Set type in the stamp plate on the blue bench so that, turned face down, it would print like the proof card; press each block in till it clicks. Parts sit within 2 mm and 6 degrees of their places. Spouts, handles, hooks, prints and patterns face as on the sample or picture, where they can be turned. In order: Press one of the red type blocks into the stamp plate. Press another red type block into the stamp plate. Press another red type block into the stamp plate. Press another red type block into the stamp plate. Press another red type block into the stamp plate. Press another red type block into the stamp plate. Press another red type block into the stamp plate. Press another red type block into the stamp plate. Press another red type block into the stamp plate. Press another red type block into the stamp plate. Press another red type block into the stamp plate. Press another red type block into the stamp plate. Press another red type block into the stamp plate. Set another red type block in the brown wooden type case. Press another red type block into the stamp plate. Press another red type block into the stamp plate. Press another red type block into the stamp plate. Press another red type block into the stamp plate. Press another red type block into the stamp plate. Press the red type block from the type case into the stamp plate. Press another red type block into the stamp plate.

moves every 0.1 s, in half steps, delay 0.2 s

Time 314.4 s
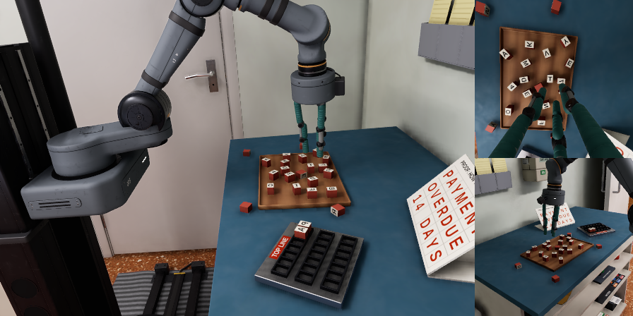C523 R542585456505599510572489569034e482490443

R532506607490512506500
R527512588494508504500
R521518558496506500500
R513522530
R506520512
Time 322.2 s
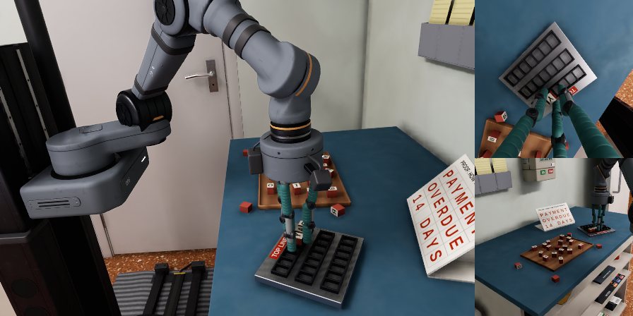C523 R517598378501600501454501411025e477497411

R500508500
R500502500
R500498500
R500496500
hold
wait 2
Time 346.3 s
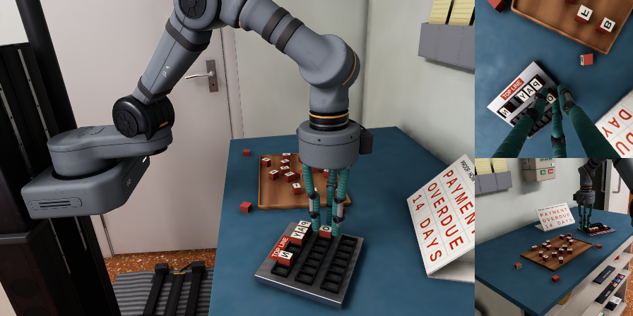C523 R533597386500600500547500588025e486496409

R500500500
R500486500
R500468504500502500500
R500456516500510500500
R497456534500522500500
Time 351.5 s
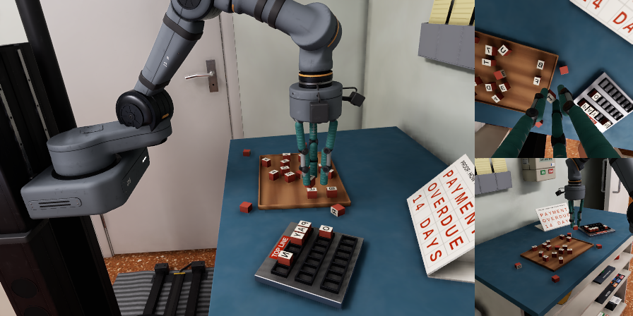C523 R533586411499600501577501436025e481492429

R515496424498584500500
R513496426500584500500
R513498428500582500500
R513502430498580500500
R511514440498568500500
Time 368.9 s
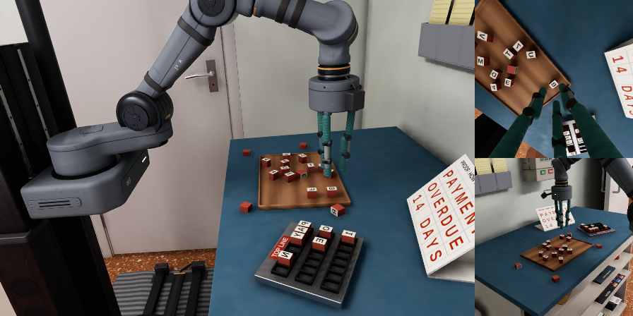C523 R545586427500600500600500504033e489495433

R515502570500422498500
R515504568502428500500
R515510562502442500500
R513516550502460500500
R507522530500478500500
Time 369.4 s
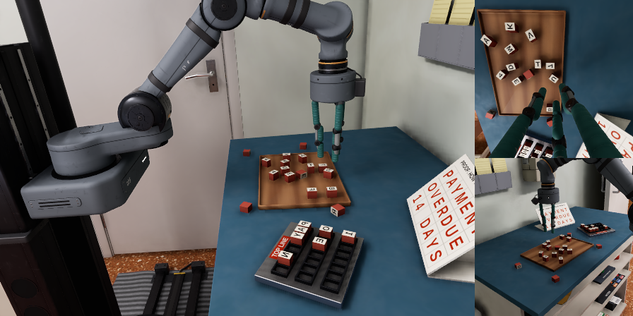C523 R549586446500600500573500568034e492498442

R504522512
R502512504
hold
hold
R500512498
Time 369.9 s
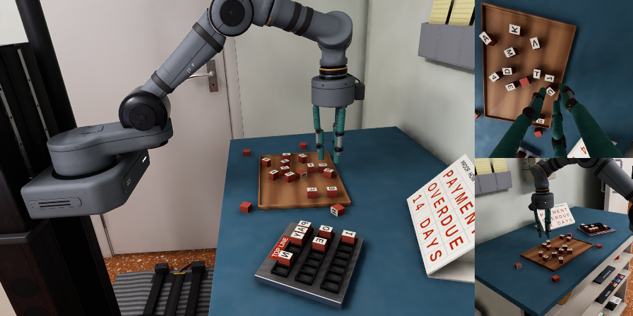C523 R551591452500600499562501578034e495501446

R500524498
R500532500
R500532500
R500526500502500498500
R500518500
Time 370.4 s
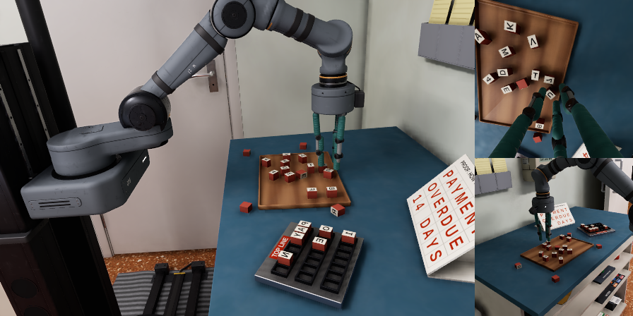C523 R551596452500600500563501578034e496502446

hold
R500502500
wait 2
R500502500500500500466
hold
R500502500
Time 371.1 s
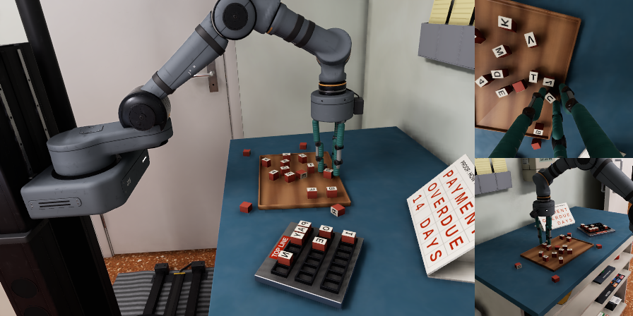C523 R551599452501600500563499578034e496503446

hold
hold
hold
hold
hold
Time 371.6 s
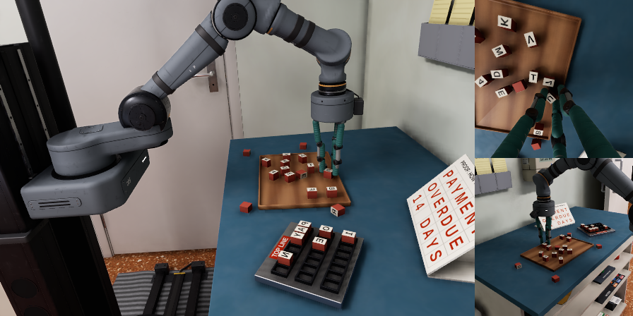C523 R551600452500600500563499578026e496503446

R500484500
R500468498500502500500
R496452490500508500500
R494446478500516502500
R489456456500536502500
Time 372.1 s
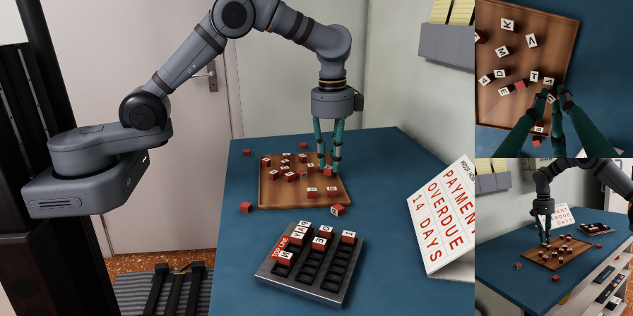C523 R551596452501600500563499578025e495502446

R483472434500556502500
R479486420500570502500
R475494414500580502500
R475498414498582500500
R473496414498582500500
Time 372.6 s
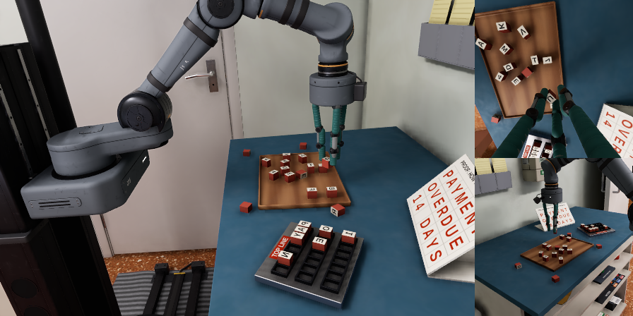C523 R547586438500600501589499546025e490496438

R471496414498582502500
R473496412500582502500
R471498412500582502500e487502464
R469498413500582502500
R467496415498582502500
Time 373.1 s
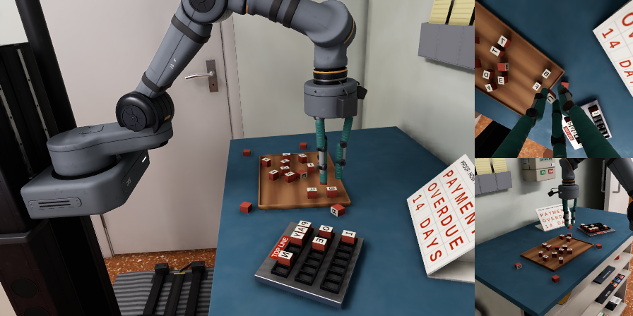C523 R540585414501600500595500470025e485493427

R467496413498582502500
R467496415500580500500
R467498415500582500500
R465496417498582502500
R465498419500582502500
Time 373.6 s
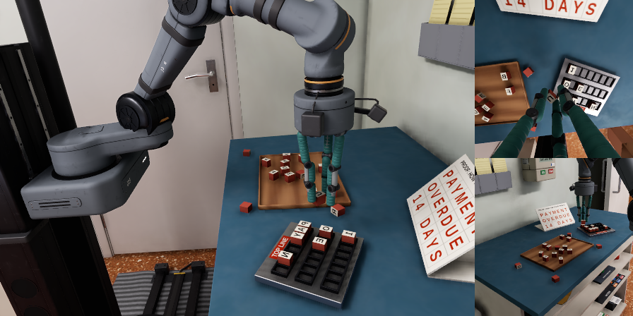C523 R531584390500600501546501411025e481494416

R467498419500582500500
R467502423500576500500
R471514434500560502500
R479526446498542502500
R489534468498524500500
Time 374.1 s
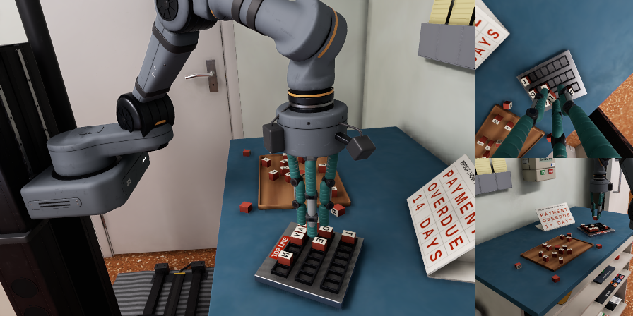C523 R522584368501600501471501404025e478496404

R494532486
R498518498
R500506500
hold
hold
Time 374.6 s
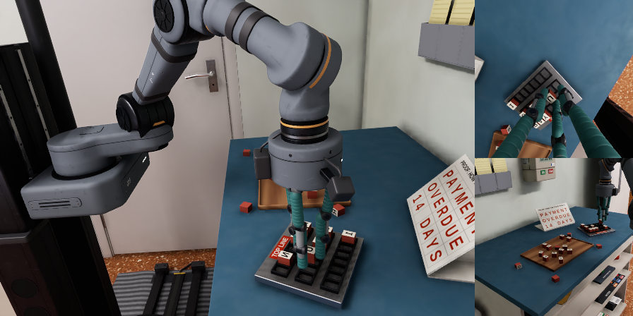C523 R519591360501600500452501412025e478499399

R500506500
R500514500500498500500
R500520500
R500520502500498500500
R500516502
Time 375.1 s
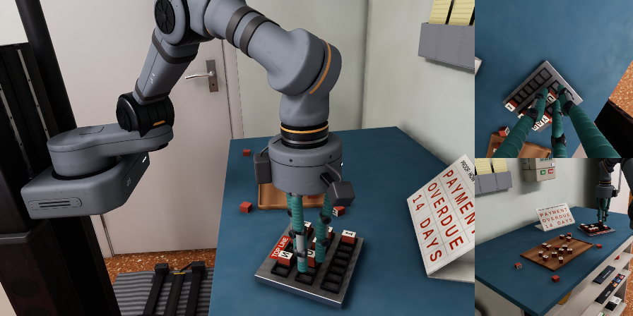C523 R519593359500600500453500412025e479500399

R500510500
R500506500
hold
hold
hold
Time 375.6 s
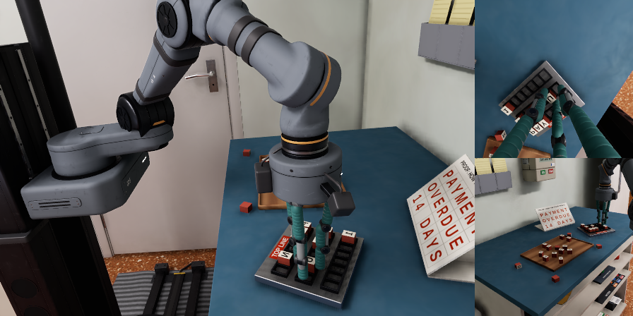C523 R519597360500600500453500412025e479501398

R500510500
R500520500
R500524500
R500530500
hold
hold
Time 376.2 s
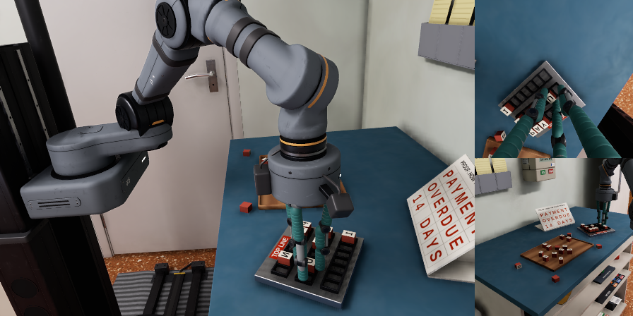C523 R518597360501600500453501412025e479502398

hold
R500518500
R500508500
R500502500
R500498500
R500496500
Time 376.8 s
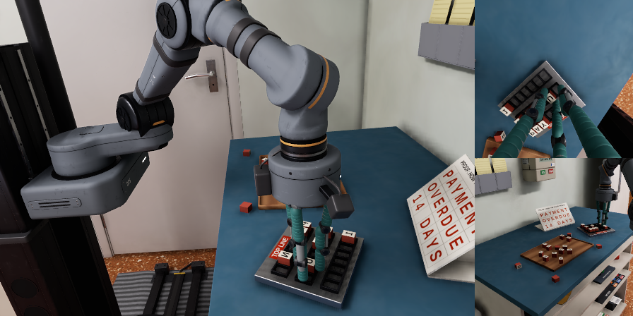C523 R518597360501600500453501412025e479502398

hold
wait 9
R500496500500500502510
R500496500500500502508
hold
hold
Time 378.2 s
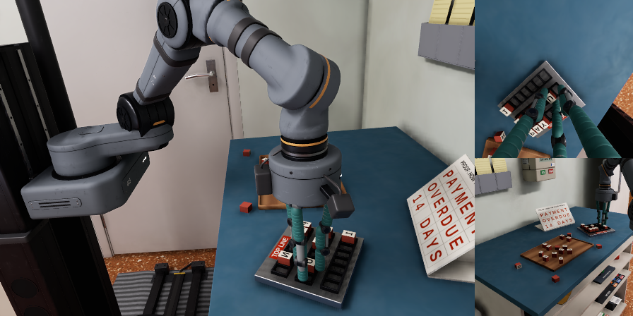C523 R518597360500600500453500412028e479502398

R500500500
R500488500
R500472502
R498458514500494500500
R497452532500484498500
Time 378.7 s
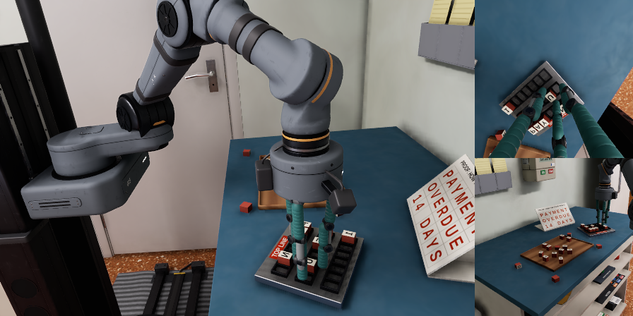C523 R519595360500600500453500412033e479501398

R499464558500466500500
R499480580500446500500
R498492596500432500500
R498498600500426502500
R498500602500424502500
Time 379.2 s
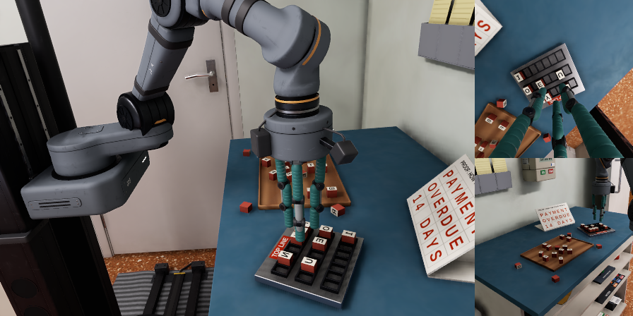C523 R518586374501600500484500401034e476494408

R498500602502424500500
R498498604502424500500
R498498606500424500500
R496500606500424500500
R496500606500424502500
